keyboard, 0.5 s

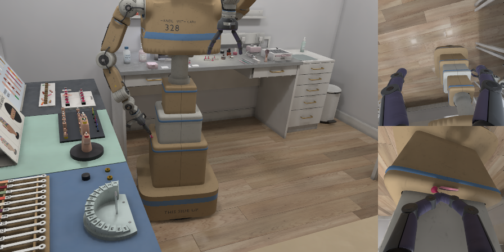R -193 893 1755, 46 86 23, -43 -1 90, 0, tips 0 -5 145, 0 4 144. L 179 325 1477, 0 100 0, -98 0 -19, 126, tips 0 75 146, 0 -74 147. Base. Camera 1412, 2 43 90, 100 -5 0

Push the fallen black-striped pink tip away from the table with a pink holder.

R> a3 r1 w2 e1 thumb 0 -3 2 index 0 5 4
